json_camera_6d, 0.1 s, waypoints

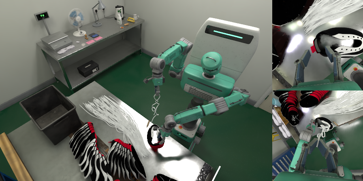R 143 25 1084, 5 87 49, -11 -48 87, 0. L 187 390 1250, -27 78 56, -21 -62 76, 46. Base. Camera 1284, 0 -70 -72
{"right": {"position": [0.143, 0.025, 1.084], "rotation": [-0.992, 0.100, -0.075, -0.114, -0.479, 0.870], "gripper": 0.000}, "left": {"position": [0.187, 0.390, 1.250], "rotation": [-0.940, -0.083, -0.330, -0.211, -0.617, 0.758], "gripper": 0.046}, "base": [0.000, 0.000, 0.000]}

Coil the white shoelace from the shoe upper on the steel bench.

{"right": {"position": [0.144, 0.024, 1.084], "rotation": [-0.992, 0.109, -0.067, -0.111, -0.474, 0.873], "gripper": 0.000}, "left": {"position": [0.182, 0.411, 1.265], "rotation": [-0.938, -0.081, -0.337, -0.217, -0.619, 0.755], "gripper": 0.046}, "base": [0.000, 0.000, 0.000]}
